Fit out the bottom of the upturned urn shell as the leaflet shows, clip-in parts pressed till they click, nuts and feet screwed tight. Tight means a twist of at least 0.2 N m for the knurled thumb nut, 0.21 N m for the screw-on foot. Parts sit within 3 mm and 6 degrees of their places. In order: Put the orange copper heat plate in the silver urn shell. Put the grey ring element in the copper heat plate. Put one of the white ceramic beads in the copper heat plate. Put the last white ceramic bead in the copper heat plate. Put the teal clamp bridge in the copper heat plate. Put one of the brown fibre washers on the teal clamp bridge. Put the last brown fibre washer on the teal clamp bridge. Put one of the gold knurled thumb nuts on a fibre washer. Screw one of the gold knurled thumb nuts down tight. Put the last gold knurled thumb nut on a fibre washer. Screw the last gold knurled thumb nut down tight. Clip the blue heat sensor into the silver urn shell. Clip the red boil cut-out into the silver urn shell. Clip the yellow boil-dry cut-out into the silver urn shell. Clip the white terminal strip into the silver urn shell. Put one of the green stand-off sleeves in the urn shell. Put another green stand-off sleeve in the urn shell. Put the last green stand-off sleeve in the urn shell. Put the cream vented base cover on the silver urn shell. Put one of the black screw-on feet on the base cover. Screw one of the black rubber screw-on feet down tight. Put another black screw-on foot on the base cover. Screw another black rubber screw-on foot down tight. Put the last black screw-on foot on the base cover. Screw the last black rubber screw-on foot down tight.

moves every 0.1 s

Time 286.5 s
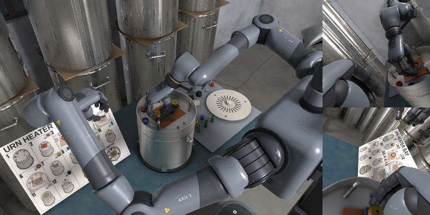C545 R498687425501600500402500482015t514531623i525560623m506565623r487540559e598629481 L452660400518594529450535420020t517471623i525435625m506435624r486434621e488667321

R498499503501529501500t507527490i499491497m500486495
R498499503501528500500
R498499504501526500500t509527489r500501499
R498499504501519500500
R499499504501513500500
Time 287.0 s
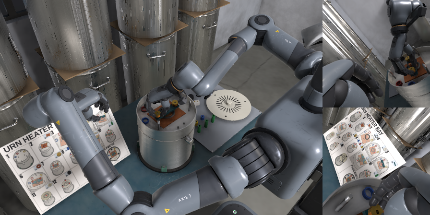C545 R498687424500600499403500524015t513531623i525559623m506565624r487542557e593628478 L452660400518594529450535420020t517471623i525435625m506435624r486434621e488666321

R499499504501511500500t511528489m500486494r500501499 L500500502
R499499504501510500500
R499499504501510500500 L500500500
R499499504501511500500
R499499504500511500500
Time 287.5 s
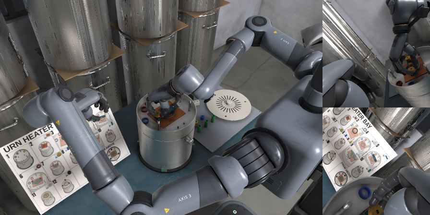C545 R498687424499600500409500541015t514531623i525560623m506565624r486543556e591628476 L452660400518594530450535420020t517471623i525435625m506435624r486434621e488666321

R500499504500511499500t511527489m500485493e494497495
R500499504501511499500e494494494
R500500501500497501500e502503502
Re505505505
hold
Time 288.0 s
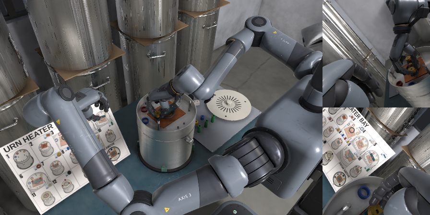C545 R498687425499600499410499543015t515531623i525561623m506565624r486543556e590628476 L452660401518594529450535420020t517471623i525435625m506435624r486434621e488666321

hold
Rt510527490i499490497
Rt506516496i499494499m500492497 L500500499
Rt501501500i500499500m500499500
R500500500t500499500i500501500m500501500
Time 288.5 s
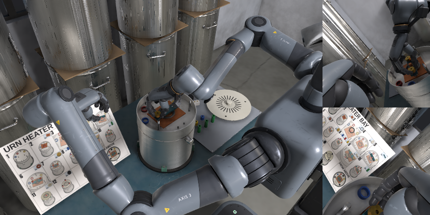C545 R498687424499600499410499543018t515529623i525561624m506566624r486543556e590628476 L452660400518594529450535420020t517471623i525435625m506435624r486434621e488666321

Rt500499500i500502500m500501500 L500500501
R501500501t500499499i500503499m500502499
Rt500498500i500503500m500502500
Rt501497499i500504500m500504500
Ri500504500m500502500
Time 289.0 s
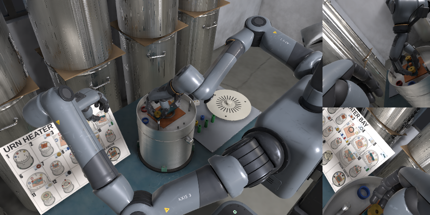C545 R498687425499600499410499544025t515526623i525566624m506570624r486543556e590628475 L452660400518594529450535420020t517471623i525435625m506435624r486434621e488666321

R500500500t500498500m500500499
Rt500498500i500502500m500499500r500498504
R500497500t501498501i500502501r500499505
R500490500m500500501r500499505
R501482499m500501501r500499506
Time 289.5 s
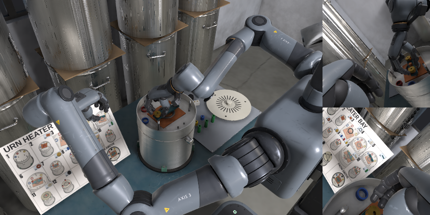C545 R498684425499600499410500544030t516523623i526569624m506569624r487542561e590628475 L452660400518594529450535420020t517471623i525435625m506435624r486434621e488666321

R501475499i500501500r500499505
R500474500r500499504
R500479500
R500488500r500500501
R500495500r500500501
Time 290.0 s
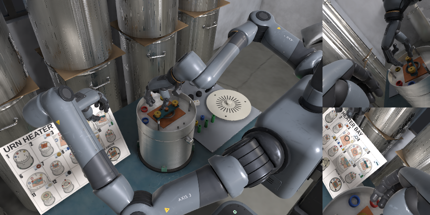C545 R498674425499600499410499544030t517523623i526570624m506570625r487540566e591623475 L452660400518594529450535420020t517471623i525435625m506435624r486434621e488666321

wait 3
Rt500497501i500504502m500497498
Rt500487502i501515503m500485488
Rt500475501i502527501m500475469
Rt501471498i503528498m500478460
Rt500475496i502521496m500489464
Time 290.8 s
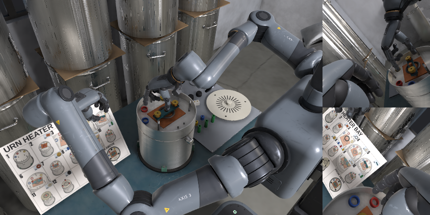C545 R498674425499600499410499544053t517502625i528595626m506546596r487540567e591623475 L452660400518594529450535420020t517471623i525435625m506435624r486434621e488666321

Rm500497483
Rm500499494
Ri500501500m500500497
hold
R503499503t500511502i499490502
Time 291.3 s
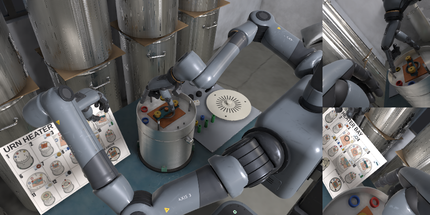C545 R498674425499600499410499544071t516487622i529606624m506543576r487540567e591623475 L452660400518594529450535420020t517471623i525435625m506435624r486434621e488666321

R510499509500501500500t501517502i499488501e510496506
R519500517500502500500t500518502i499489501
R529500526500504500500t500513500i499490499
R536500533500505499500t500512500i499488500
R539500536500505499500t500514500i499489500e545498519
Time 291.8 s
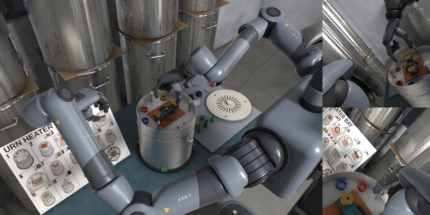C545 R510673436499600499412499548041t517508624i527587625m506544575r487540567e604623483 L452660400519594529450535420020t517471623i525435625m506435624r486434621e488666321

R540501536500505499500t500514500i499487500e548498516
R540503535500506499500t500510500i499488500e549500513
R538507535500506499500t500507500i499489500e548502509
R537515534500506499500t501502499i500495499m500500499r500500499e547506506
R535524531500506499500t500497500i500499500r500499500e545509504
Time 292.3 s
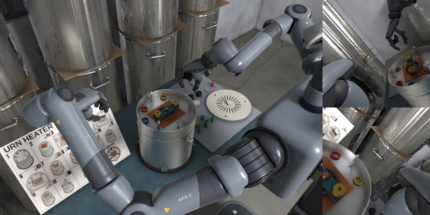C545 R531677455499600499418500557018t517523624i526571625m506544575r487540567e632624489 L452660400518594529450535420020t517471623i525435625m506435624r486434621e488667321

R531532528500506499500t500501500i500498500r500500501
R526538524500506499500t500509498i499490498m500500499r500500499
R521544519501506500500t500501500i500499500m500500501r500501500
R519548516501505500500t500504499i500496499m500501500 L500500500
R517548515500505500500t500497501i501504501m500500501r500500501e513519500
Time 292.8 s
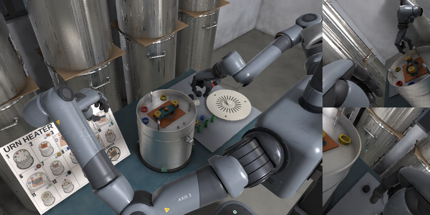C545 R545699467499600500425500566014t517525623i525567624m506544575r487541566e647634489 L452660400518594529450535420020t517471623i525435625m506435624r486434621e488667321

R517548515500505500500
R517549514500505500500
R517549514500505500500
R516546514501505500500
R514540512501505500500e503517498
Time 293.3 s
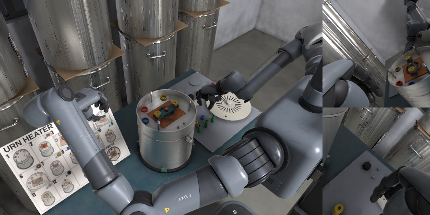C545 R554725475500600500431500573016t517524623i525569625m506544575r487540567e652646488 L452660400518594529450535420020t517471623i525435625m506435624r486434621e488666321

R510529509
R506517505500502500500
R503507502
hold
hold
hold
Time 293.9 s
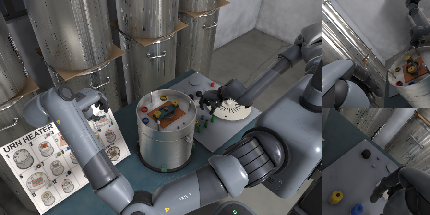C545 R557734477500600500434500575016t517524623i525569625m506544575r487540567e653649487 L452660400518594529450535420020t517471623i525435625m506435624r486434621e488666321

R495505501
R490512501
R490518500
R493521500
R497520500
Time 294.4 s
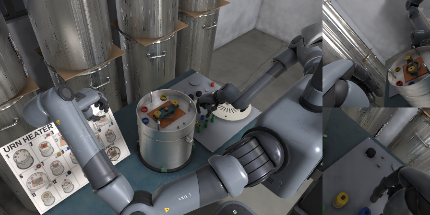C545 R553741478500600500434500575016t517524623i525569625m506544575r487540567e648655488 L452660400518594529450535420020t517471623i525435625m506435624r486434621e488666321

R500515500e495506500
R501508500
hold
hold
Rt500503500i500499500
Rt500506500i500496500
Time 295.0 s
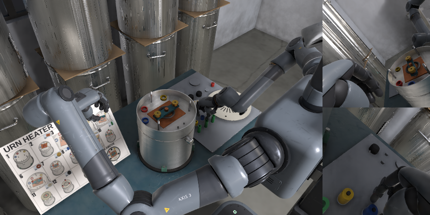C545 R553746478500600500434500575015t517524623i525569625m506544575r487540567e647656488 L452660400518594529450535420020t517471623i525435625m506435624r486434621e488666321

hold
Rt500504500i500496500
Rt500504500i500496500
Ri500496500
Rt500504500i500496500
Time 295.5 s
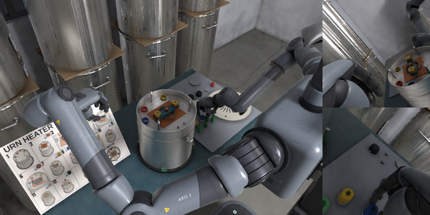C545 R553746478500600500434500575007t517531624i525563625m506544575r487540567e647656488 L452660400518594529450535420020t517471623i525435625m506435624r486434621e488666321

Rt500505498i499495498m500500499r500500499
Rt501512496i499489496m500500497r500500497
Rt502517494i499484493
Rm500500497r500500497
Rt503516495i498484494m500500497r500500497
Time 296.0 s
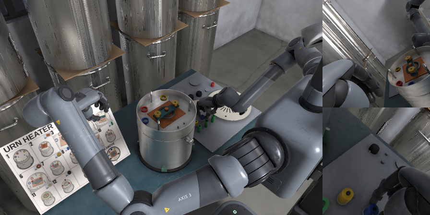C545 R553746478500600500434500575004t515533623i525561624m506544572r487540564e647656488 L452660400518594529450535420020t517471623i525435625m506435624r486434621e488666321

Rt504516495m500500497r500500497
Rm500500497r500500497
Rm500500497r500500497
R500498500
R500489500t505516495m500500497r500501497
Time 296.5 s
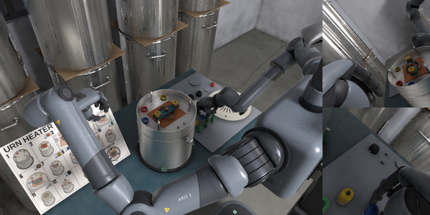C545 R553745478500600500434500575004t515533623i525561624m506544568r487540559e647656488 L452660400518594529450535420020t517471623i525435625m506435624r486434621e488666321

R499478500
R495466502500501500500m500500497
R490457503500502500500r500501499
R484452505500503500500e492474504
R480450505500504499500m500501499r500501499
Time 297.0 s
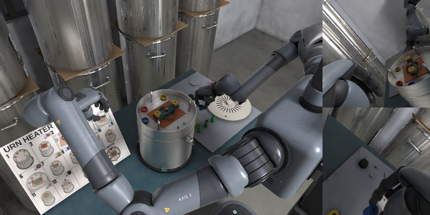C545 R549726479499600500436499577004t516532623i525561624m506544564r487542557e647646489 L452660400518594529450535420020t517471623i525435625m506435624r486434621e488666321

R479449501500504499500
R480450495500504500500
R481450489500504500500
R482450483500504500500e479479501
R483452479500504500500e475479499
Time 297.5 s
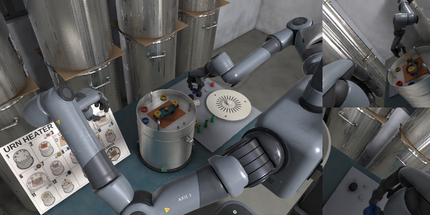C545 R539698476499600500443500582004t516532623i525561624m506545564r486543556e638635490 L452660400518594529450535420020t517471623i525435625m506435624r486434621e488667321

R482454476500505499500e470481498
R478459472500505499500e462484496
R473465469500505500500e456486493
R468474466500505500500e450489489
R464481464500504500500e447491484
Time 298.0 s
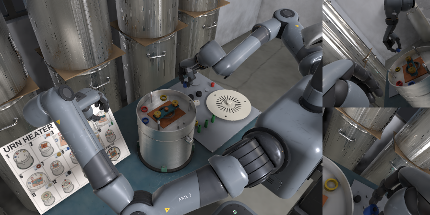C545 R525678460500600500451500587004t516532623i525561624m506545564r486543556e616627487 L452660400518594529450535420020t517471623i525435625m506435624r486434621e488666321

R462489463501504500500t506517494
R461496463501504500500
R460499463500504500500
R460499462500504501500e453499466
R460500462500504501500e457497462
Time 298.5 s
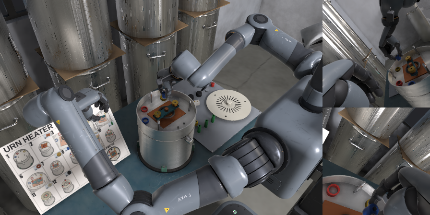C545 R503675439501600500458500591004t517533623i525562624m506545564r486543556e587625472 L452660400518594529450535420020t517471623i525435625m506435624r486434621e488666321

R461502463500504501500e461499459
R465511468500504501500e468503461
R472520474500503501500e476499465
R484522486e487499479
R494519496
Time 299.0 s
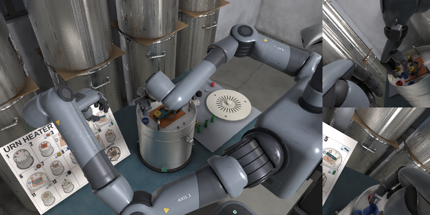C545 R487682423501600500464500593004t517533623i525562624m506545564r486543556e571625453 L452660400518594529450535420020t517471623i525435625m506435624r486434621e488666321

R500511501
hold
R500500501500500501500
hold
hold
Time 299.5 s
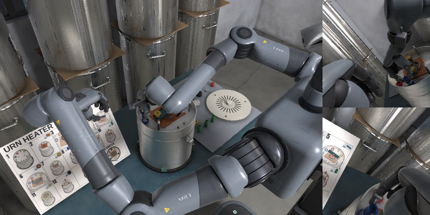C545 R486685423500600500463500593004t517533623i525562624m506545564r486543556e571627453 L452660400518594529450535420020t517471623i525435625m506435624r486434621e488667321

R501502501
R501504501
R501505501
R501506501
R501506500
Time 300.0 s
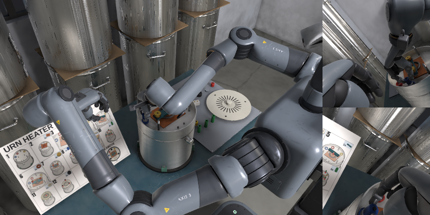C545 R487687424500600500463500593004t517533623i525562624m506545564r486543556e571628454 L452660400518594529450535420020t517471623i525435625m506435624r486434621e488667321

R501506500t504516495
R500505500
R500505500
R500505500
R500505500
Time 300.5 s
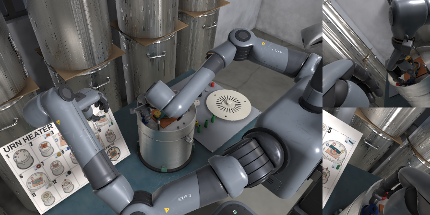C545 R487690424500600500463500593004t517533623i525562624m506545564r486543556e570629454 L452660400518594529450535420020t517471623i525435625m506435624r486434621e488667321

R500506500
R500507500
R500506501
hold
hold
hold
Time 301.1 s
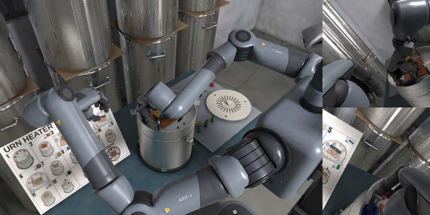C545 R487691424499600500463499593004t517532623i525561624m506545564r486543556e570630454 L453660400518594529450535420020t517471623i525435625m506435624r486434621e488667321

R500504501
R500502501t503513496i499488496
Rt501504499i500496499
Rt500499500i500501500
R500502500t500499500
Rt500499500i500502500
Rt500498500i500502500
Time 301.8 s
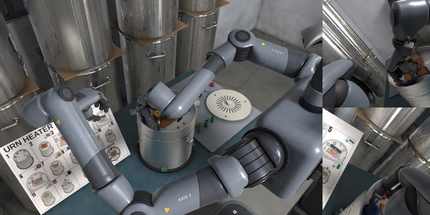C545 R487691424500600500463500593008t516530623i525563624m506545564r486543556e570630454 L452660400518594529450535420020t517471623i525435625m506435624r486434621e488667321

Rt500496500i500504500
Rt501496500
Rt501496500i500502500m500499503r500499503
Rm500499507r500498506
R500498500i500501500m500498507r500498508
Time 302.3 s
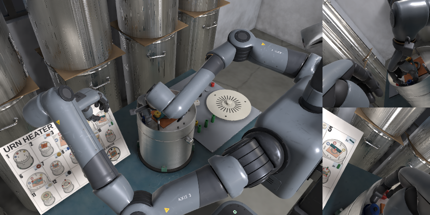C545 R487691424500600500463500593014t517525623i525567624m506544567r487541559e570630454 L452660400518594529450535420020t517471623i525435625m506435624r486434621e488667321

R500489500i500501501m500500507r500499506
R502479502t500499501i500502501m500500505r500500504
R510473510500498500500t500499500r500500502e510485513
R519474519500495500500t500499500i500501500r500500502e520482525
R529482530500493500500e531487537
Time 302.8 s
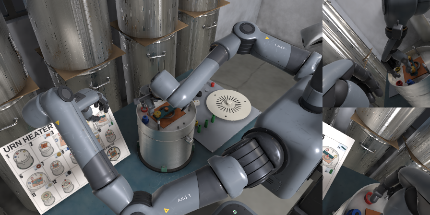C545 R491681428500600500460499592016t517524623i525569625m506543574r487540566e575624460 L452660400519594530450535420020t517471623i525435625m506435624r486434621e488666321

R535491537499491499500e539493542
R537496540499490499500e546495542
R538496540500490499500
R538497539500491499500
R537497539500491500500
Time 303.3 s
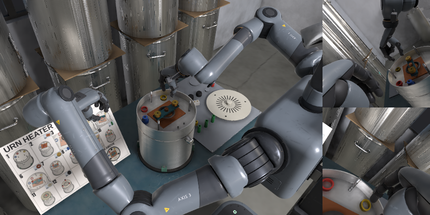C545 R511677449500600500444500583016t517524623i526569625m506543574r487540567e601622481 L452660400519594529450535420020t517471623i525435625m506435624r486434621e488667321

R537500541500490500500e558500522
R536504541500490499500e558500516
R534510541499490499500e557505511
R532514541499490499500e555507506
R529519541500490500500e550507501
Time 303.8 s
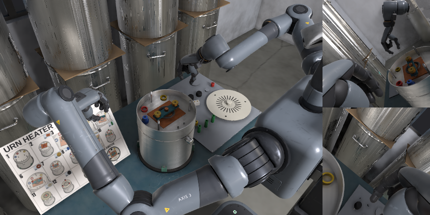C545 R530681472500600500429500571016t517524623i526569625m506543574r487540567e634624489 L452660400518594529450535420020t517471623i525435625m506435624r486434621e488667321

R528523540500490500500
R527526540500491500500
R525527539500491500500
R524529539500491500500
R524530539500490501500
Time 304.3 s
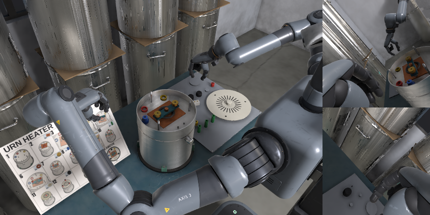C545 R545695494501600500417500556016t517524623i526569625m506543574r487540567e655628486 L452660400518594529450535420020t517471623i525435625m506435624r486434621e488667321

R524529540500490501500
R525529540500491500500e514501495
R525528539500491500500e510500496
R524528539500491500500e506502498
R524528539500491500500e501502500
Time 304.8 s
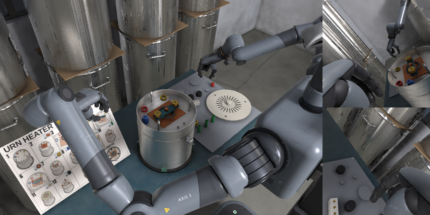C545 R558711515500600500408500540016t517524623i526569625m506543574r487540567e662630484 L452660400518594529450535420020t517471623i525435625m506435624r486434621e488667321

R524529539500490501500
R524529540501490500500
R524528539501491499500
R524527538500491500500
R521525534500491500500
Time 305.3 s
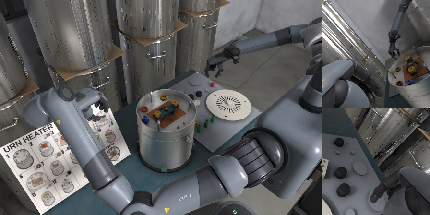C545 R572727537500600500403500523016t517524623i526569625m506543574r487540567e658635486 L452660400518594529450535420020t517471623i525435625m506435624r486434621e488667321

R516519525501492500500
R510512516501495500500
R505505508
R501501502500499500500
hold
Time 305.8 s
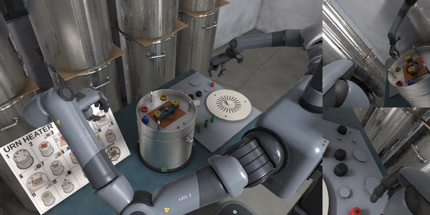C545 R577734545500600500401500515016t517524623i526569625m506543574r487540567e655643487 L452660400518594529450535420020t517471623i525435625m506435624r486434621e488667321

hold
R498507497
R496514494
R495520494
R496523496
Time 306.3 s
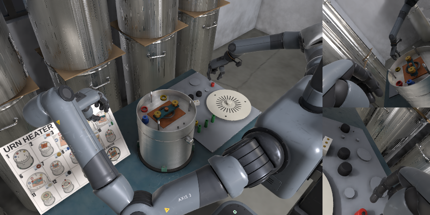C545 R575739543500600500401500515016t517524623i526569625m506543574r487540567e654646488 L452660400518594529450535420020t517471623i525435625m506435624r486434621e488667321

R498521498
R500515500e493505501
R501508500e495501501
R500502500e499501500
hold
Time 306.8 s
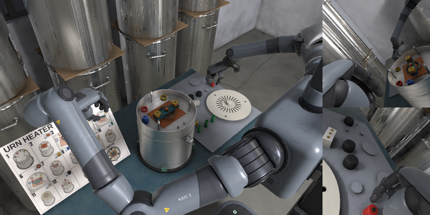C545 R575746543500600500401500515016t517524623i526569625m506543574r487540567e651649488 L452660400518594529450535420020t517471623i525435625m506435624r486434621e488667321

Rt500502500i500497500
Rt500505500i500495500
Ri500495500
Rt500504500i500495500
Rt500503500i500495500
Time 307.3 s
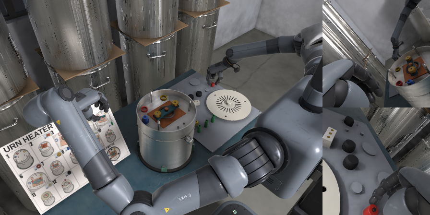C545 R575746543500600500401500515008t517529623i525563625m506543574r487540567e651649488 L452660400518594529450535420020t517471623i525435625m506435624r486434621e488667321

Rt500503500i500495500
Rt500504500
Rt501505499i500494498r500500499
Rt501512497i499487495m500500497r500500497
Rt502517494i499482492
